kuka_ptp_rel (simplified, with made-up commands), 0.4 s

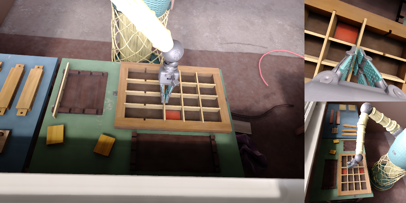R joints 123 15 40 112 84 47 105, 735 -31 52, 36 -8 -93, -21 -98 0, 6. Torso joints 651. Camera 1185 -270 836, -48 19 -86, 21 97 10

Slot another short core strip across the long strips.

PTP_REL {A1 -0.84, A2 -0.02, A3 -0.17, A4 -0.41, A5 -0.08, A6 -0.42, A7 -0.14}
GRIP(0.2)
